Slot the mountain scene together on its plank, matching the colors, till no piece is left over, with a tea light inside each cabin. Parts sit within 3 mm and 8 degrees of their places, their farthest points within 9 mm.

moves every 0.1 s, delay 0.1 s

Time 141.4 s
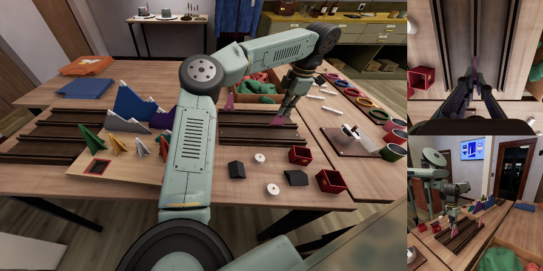C547 R578589368500600500504500600005e498541329

hold
hold
R500491500
R498480499
R490474491
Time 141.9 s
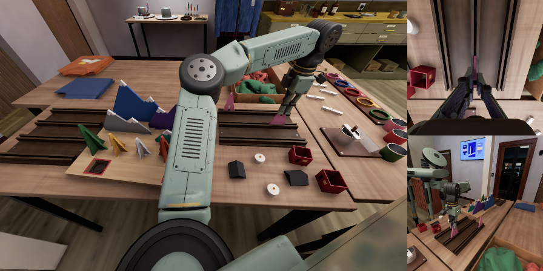C547 R578587368500600500504500600005e498541328

R480474483500501500500e478490496
R468479476e463495497
R461486473499501500500e456495495
R457492471
R456494470499501501500
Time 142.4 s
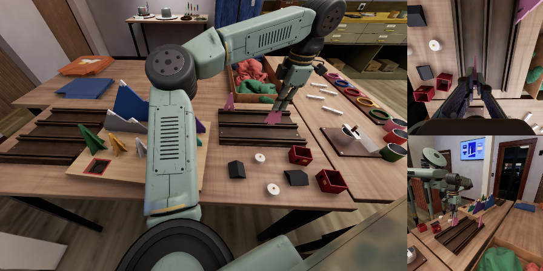C547 R563576357501600501505499600005e483536326

R455497471499501501500
R454498473499502501500
R453499474
R452499475498501500500
R452500477498501500500
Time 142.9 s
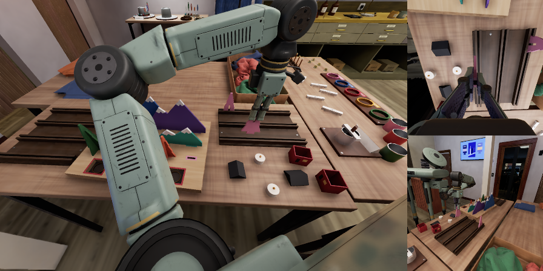C547 R537574341500600501508499600005e452534315

R451501478499501501500
R451502479499502501500
R450503481
R450504483499501500500e460511465
R450506484499501500500e462512462
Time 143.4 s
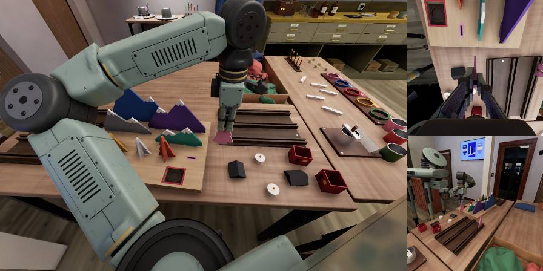C547 R513575331501600501510499599005e434539303

R450509485500501501500e464516462
R455512487500501501500e470515463
R466514491499501501500e478513470
R477515495e486506476
R488512498e493498483
